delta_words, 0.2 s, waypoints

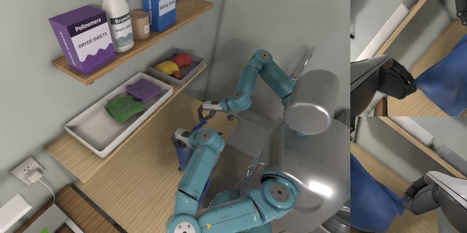R 163 731 634, -24 97 -4, -83 -18 52, 0, tips 14 44 122, 22 56 125, 4 54 124. L 41 707 456, -16 99 7, 72 16 -67, 0, tips 16 -40 123, 21 -55 125, 4 -55 124. Base. Camera 1787, 2 75 66, 100 -3 0

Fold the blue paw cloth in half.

R left 12 down 8 away 8 tipaway 0t503513494i498488495m500498499 L left 12 down 7 away 8 tipaway 0t502483493i499511495m500505498
